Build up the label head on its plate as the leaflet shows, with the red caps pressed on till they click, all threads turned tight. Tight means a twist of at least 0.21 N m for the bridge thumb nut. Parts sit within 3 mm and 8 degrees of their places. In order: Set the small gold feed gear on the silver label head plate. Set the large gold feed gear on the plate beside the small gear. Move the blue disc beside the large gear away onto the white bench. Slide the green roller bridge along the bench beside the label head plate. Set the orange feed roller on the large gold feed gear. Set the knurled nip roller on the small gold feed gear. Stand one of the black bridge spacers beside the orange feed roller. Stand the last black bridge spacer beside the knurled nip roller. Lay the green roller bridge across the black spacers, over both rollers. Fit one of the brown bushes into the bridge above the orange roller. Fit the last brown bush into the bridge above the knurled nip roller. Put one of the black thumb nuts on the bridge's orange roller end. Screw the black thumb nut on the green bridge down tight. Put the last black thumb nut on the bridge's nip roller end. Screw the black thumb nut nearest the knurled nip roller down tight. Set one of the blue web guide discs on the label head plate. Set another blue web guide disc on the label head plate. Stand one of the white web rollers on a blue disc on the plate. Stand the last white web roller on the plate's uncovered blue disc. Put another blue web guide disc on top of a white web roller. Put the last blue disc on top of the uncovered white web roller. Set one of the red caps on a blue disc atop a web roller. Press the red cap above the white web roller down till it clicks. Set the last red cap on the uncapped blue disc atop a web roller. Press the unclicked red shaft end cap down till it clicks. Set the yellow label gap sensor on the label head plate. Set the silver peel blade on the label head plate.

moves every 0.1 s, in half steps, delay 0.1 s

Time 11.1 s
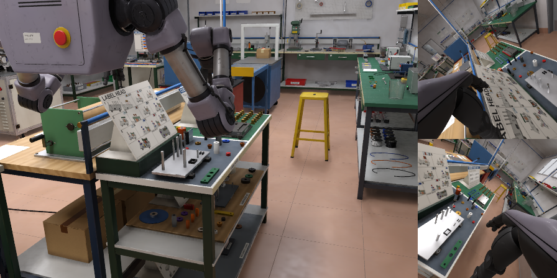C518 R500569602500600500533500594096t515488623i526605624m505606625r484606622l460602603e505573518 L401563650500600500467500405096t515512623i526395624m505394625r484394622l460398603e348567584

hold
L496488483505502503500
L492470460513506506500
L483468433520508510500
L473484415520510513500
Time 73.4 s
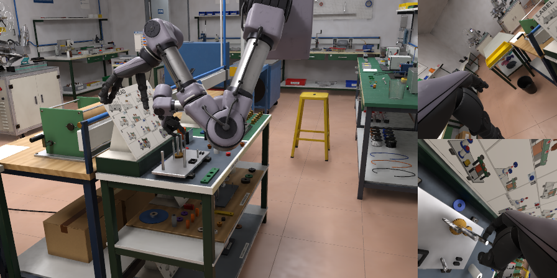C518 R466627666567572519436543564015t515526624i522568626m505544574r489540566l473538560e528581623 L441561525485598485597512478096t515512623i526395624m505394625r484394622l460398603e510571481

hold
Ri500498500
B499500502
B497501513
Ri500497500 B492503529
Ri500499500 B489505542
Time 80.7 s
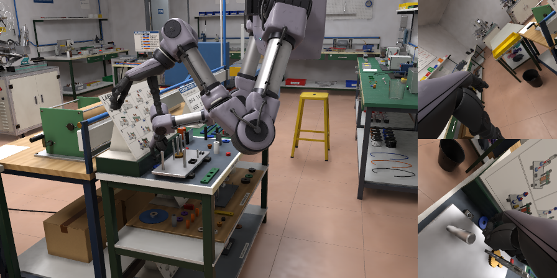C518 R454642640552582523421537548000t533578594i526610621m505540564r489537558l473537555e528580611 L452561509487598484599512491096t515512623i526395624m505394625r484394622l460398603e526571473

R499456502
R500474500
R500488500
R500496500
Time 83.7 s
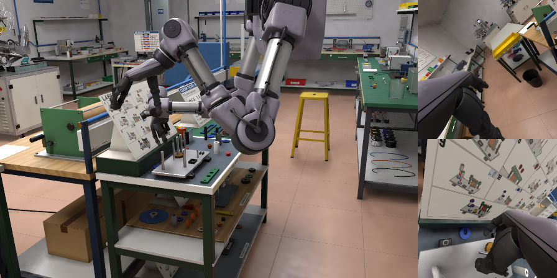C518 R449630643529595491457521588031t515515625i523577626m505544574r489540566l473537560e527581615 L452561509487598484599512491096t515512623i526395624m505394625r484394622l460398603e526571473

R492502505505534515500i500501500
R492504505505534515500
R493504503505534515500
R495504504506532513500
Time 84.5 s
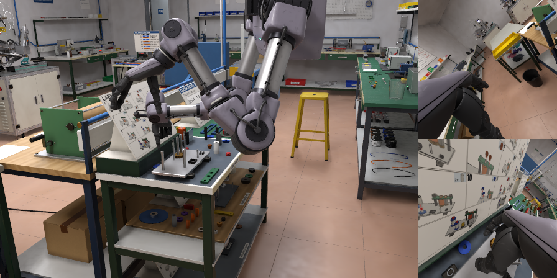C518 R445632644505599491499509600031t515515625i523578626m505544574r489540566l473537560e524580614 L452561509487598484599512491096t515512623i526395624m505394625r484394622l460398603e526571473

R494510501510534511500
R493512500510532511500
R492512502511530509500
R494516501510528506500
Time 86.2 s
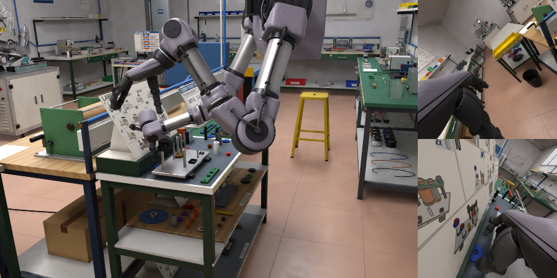C518 R442648646492599506540498592031t515515625i523578626m505544574r489540566l473537560e513575613 L452561509487598484599512491096t515512623i526395624m505394625r484394622l460398603e526571473

R500538500499500502500
R500520500
hold
Rt501503500i500496500
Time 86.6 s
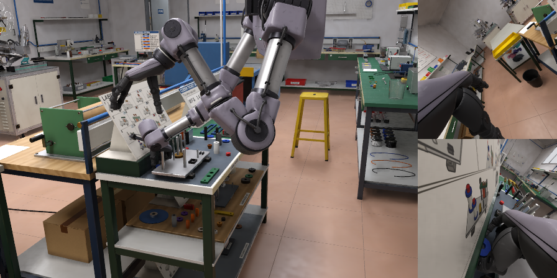C518 R442656646491599505540499592030t514516624i523578626m505544574r489540566l473537560e509573614 L452561509487598484599512491096t515512623i526395624m505394625r484394622l460398603e526571473

Rt501507500i499493500
Rt501510500i499495500
Rt501505500i499495500
Rt501505500i499495500
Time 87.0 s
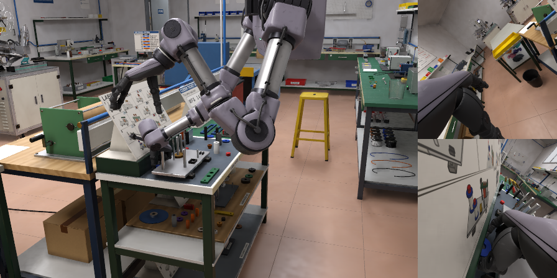C518 R442657645490599505540500592025t514518625i523572626m505544574r489540566l473537560e509573614 L452561509487598484599512491096t515512623i526395624m505394625r484394622l460398603e526571473

Rt501506500
Rt502504499i500498499
Rt502508498i500495498m500500498r500500499l500500499
Rt502513497i499490497m500500497r500500497l500500497
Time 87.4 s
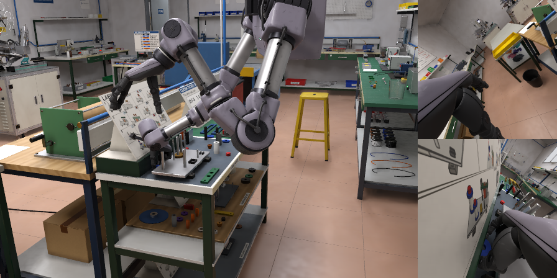C518 R442656646490599505540500592023t514519625i522570626m505544574r489540566l473537560e509573614 L452561509487598484599512491096t515512623i526395624m505394625r484394622l460398603e526571473

Rm500500497
Rm500500497r500500497
Rm500500497r500500497l500500498
Rm500500497l500500498
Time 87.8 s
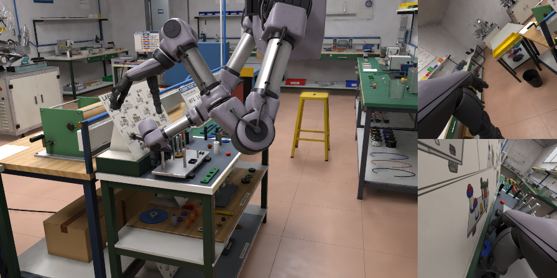C518 R442657646490599505540500592022t514519624i522569625m505544571r489540563l473537557e509573614 L452561509487598484599512491096t515512623i526395624m505394625r484394622l460398603e526571473

Rm500500497r500500497l500500498
Rm500500497r500501497l500500498
R506494501
R506478501m500500497r500501498l500501498
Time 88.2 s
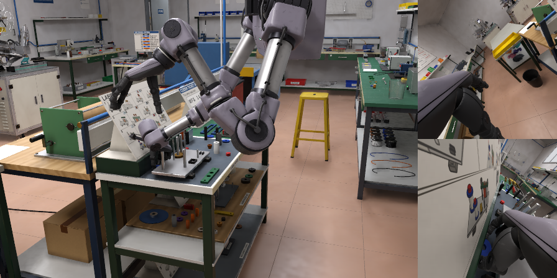C518 R442657646490599505540499592022t514519624i522569625m505544567r488541559l473537554e509573614 L452561509487598484599512491096t515512623i526395624m505394625r484394622l460398603e526571473

R502452501
R496424500i499490498m500501497r500501498l500501498
R507410507500496500500
R524410522501490498500
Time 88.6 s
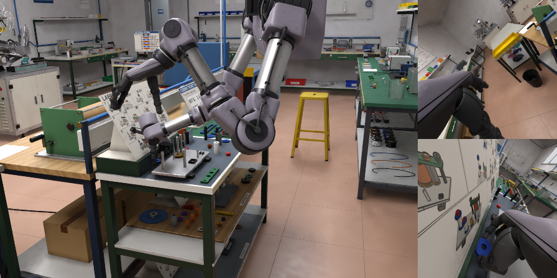C518 R442647646491599505540499592022t514520624i522569625m505544564r488542557l473538552e514576613 L452561509487598484599512491096t515512623i526395624m505394625r484394622l460398603e526571473

R541416540501482498500r500501500l500501499
R550428552501476498500
R559438560500472500500
R565444566500470500500
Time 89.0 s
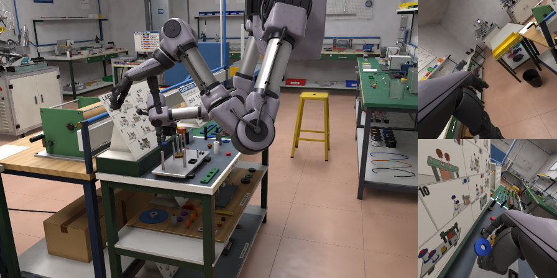C518 R449630653491599504529499596022t514521624i522569626m505545563r488543556l472539551e528581616 L452561509487598484599512491096t515512623i526395624m505394625r484394622l460398603e526571473

R569450571503468499500
R569458571503468499500
R571470572501468498500
R573480576501466498500
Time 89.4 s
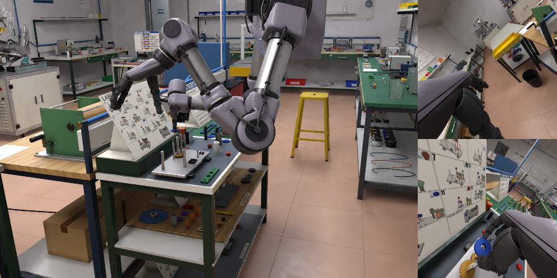C518 R461620665490599503510498600022t514521624i522569626m505545563r488543556l472540551e547584628 L452561509487598484599512491096t515512623i526395624m505394625r484394622l460398603e526571473

R571496575500466500500
R570516569500468500500
R564540563500470500500
R553562554500474500500
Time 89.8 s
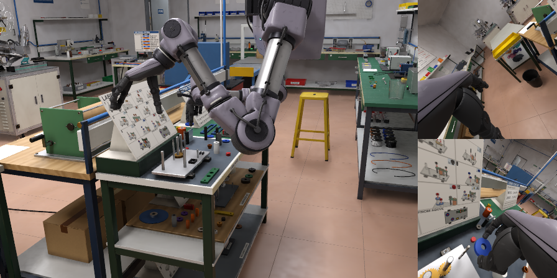C518 R478618682490599500482498598022t514521624i522569626m505545563r488543556l472540551e570576654 L452561509487598484599512490096t515512623i526395624m505394625r484394622l460398603e526571473

R542580543500480500500
R531592529500486500500
R522592518500492500500
R511588512502496501500
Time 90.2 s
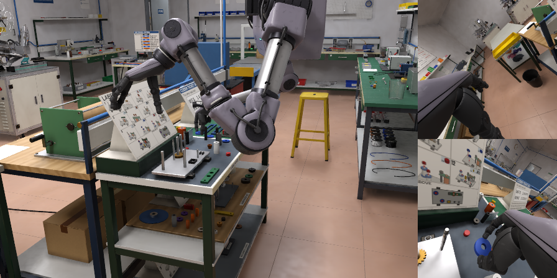C518 R487631691491600499468498595022t514521624i522569626m505545563r488543556l472540551e581568664 L452561509487598484599512491096t515512623i526395624m505394625r484394622l460398603e526571473

R504568505502498501500
R502548501
R502530501
R500516500
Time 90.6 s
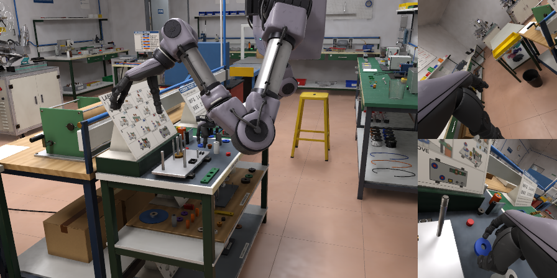C518 R490649693490600499465498594022t514521624i522569626m505545563r488543556l472540551e579572658 L452561509487598484599512491096t515512623i526395624m505394625r484394622l460398603e526571473

R500506500
hold
hold
hold
R497512501499500502500
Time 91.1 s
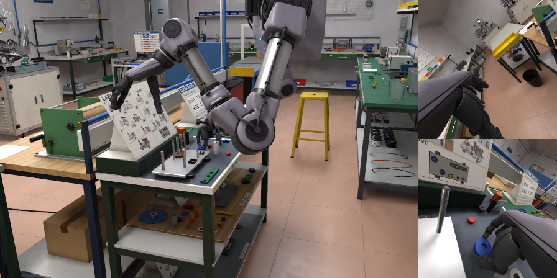C518 R490651693490600499465497594022t514521624i522569626m505545563r488543556l472540551e578573657 L452561509487598484599512491096t515512623i526395624m505394625r484394622l460398603e526571473

R493526500
R491530499501500503500
R494526499t501508499i499492498l500501500
R498516499t501503500i500497500l500501500
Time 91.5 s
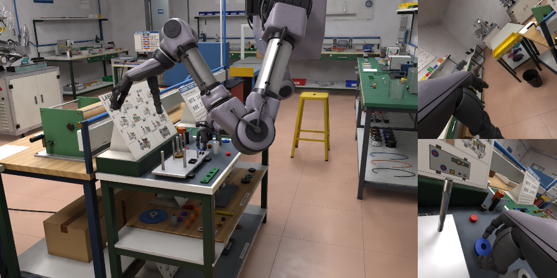C518 R488655693489599499465497594022t514521624i522569626m505545563r488543556l472540551e576574655 L452561509487598484599512491096t515512623i526395624m505394625r484394622l460398603e526571473

Rt501500500i500501500l500499500
Rt501499500l500499500
Ri500501500
Rt501499500i500501500
Rt501496501i500503500
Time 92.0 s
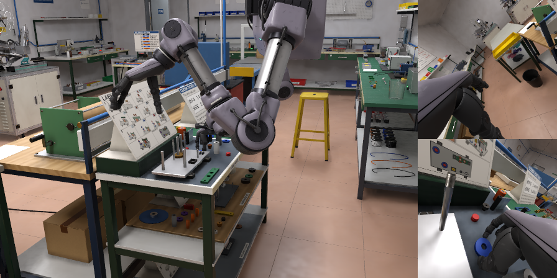C518 R488657693489599499465497593024t513519623i523571626m505545563r488543556l472539551e575575654 L452561509487598484599512491096t515512623i526395624m505394625r484394622l460398603e526571473

Rt502492501i501508500m500499503r500499503l500499502
Rt503491501m500499507r500499505l500499504
Rt503490501i500504500m500498507r500499505l500499506
R502506497t503490501m500500506r500499505l500500506
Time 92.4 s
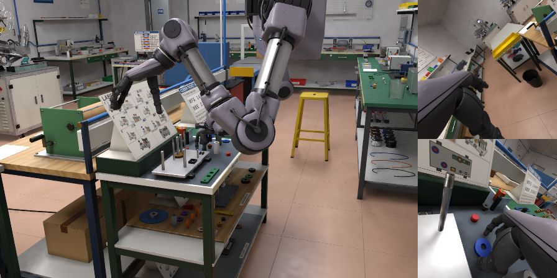C518 R488656694489599499465497593028t513518624i523578626m505544566r488542559l473538553e575575655 L452561509487598484599512491096t515512623i526395624m505394625r484394622l460398603e526571473

Rt503490501m500500505r500499504l500499504
Rt502490501r500498504l500499503
hold
Rt501492500m500500501l500500501
hold
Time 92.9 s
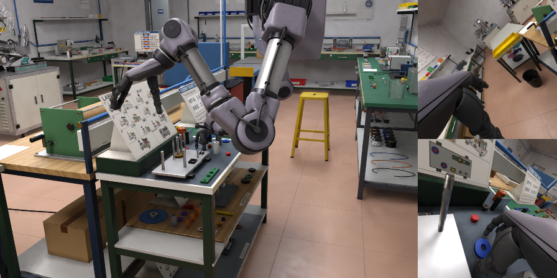C518 R488656694489599499464497593035t516511625i523579626m505543574r489540565l473537559e575575655 L452561509487598484599512491096t515512623i526395624m505394625r484394622l460398603e526571473

hold
R503488495t500496500
R505466496
R503436499t499503500
R501416503t499507500
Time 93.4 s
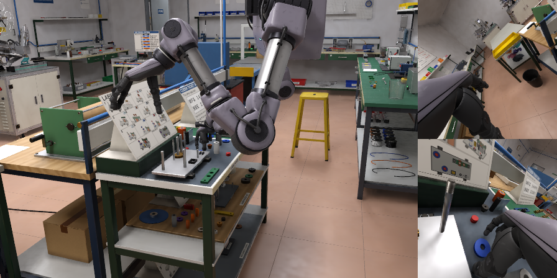C518 R488655693489599499465497594040t516507624i523579626m505543574r489540566l473537560e576574656 L452561509487598484599512491096t515512623i526395624m505394625r484394622l460398603e526571473

R499410502t499507500
R500414500
R498428499
R498446499t500501500
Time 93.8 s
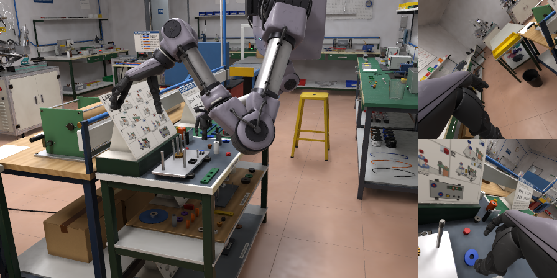C518 R488635693489599499465497594033t515513625i523579626m505543574r489540566l473537560e582566665 L452561509487598484599512491096t515512623i526395624m505394625r484394622l460398603e526571473

R498470499t500501500
R500490500
hold
hold
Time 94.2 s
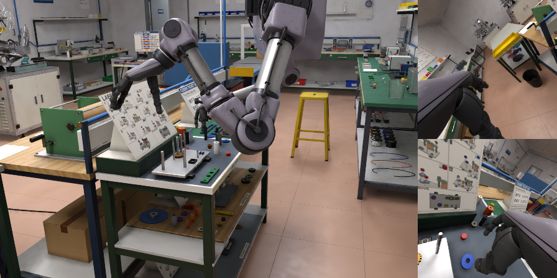C518 R488628693489599499465497594032t515514625i523579626m505543574r489540566l473537560e583563670 L452561509487598484599512491096t515512623i526395624m505394625r484394622l460398603e526571473

R500500500
B495499504
B487496511
B478493520
B469490527
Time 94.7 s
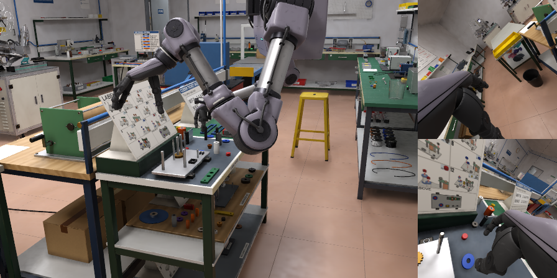C518 R488628692489599499464497593032t515514625i523579626m505543574r489540566l473537560e584563671 L455561508487598483599512492096t515512623i526395624m505394625r484394622l460398603e530571473

B461487535
B453485542
B447483547
B441481552
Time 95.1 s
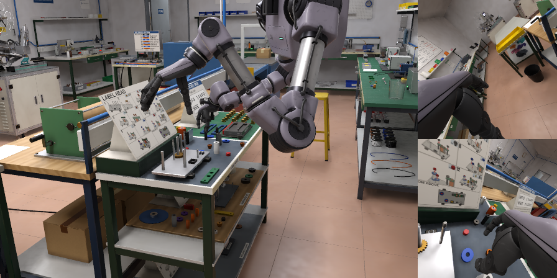C518 R492628691489599498455497589032t515514625i523579626m505543574r489540566l473537560e589563678 L476561504489598483599512501096t515512623i526395624m505394625r484394622l460398603e554571476

B438479555
B435477559
B432476562
B433477561
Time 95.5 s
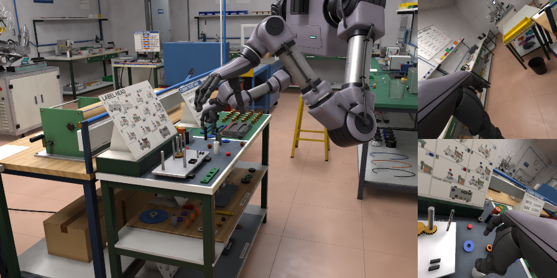C518 R499628688489599496441497581032t515514625i523579626m505543574r489540566l473537560e596563691 L513561501492598481598512517096t515512623i526395624m505394625r484394622l460398603e595571486

B433477560
B436478557
B438479556
B444481550
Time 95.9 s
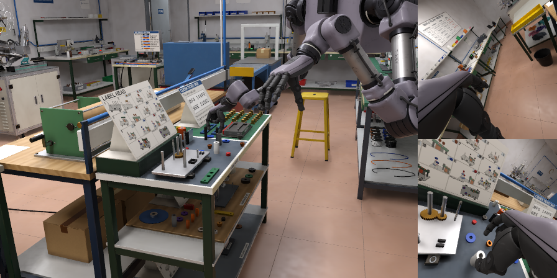C518 R506628686490599495428497569032t515514625i523579626m505543574r489540566l473537560e602563707 L554561504495598480593512534096t515512623i526395624m505394625r484394622l460398603e636571504

B449483546
B456485540
B463488534
B471491526
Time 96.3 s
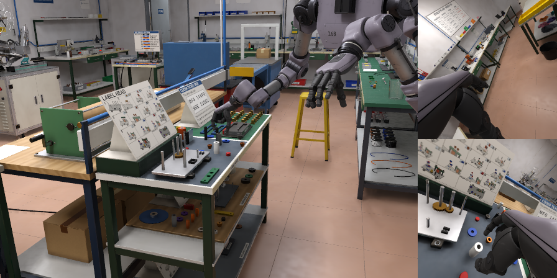C518 R513628686491599493419497559032t515514625i523579626m505543574r489540566l473537560e604563719 L584561513498598479588512547096t515512623i526395624m505394625r484394622l460398603e666571523

B480494517
B489497510
hold
hold
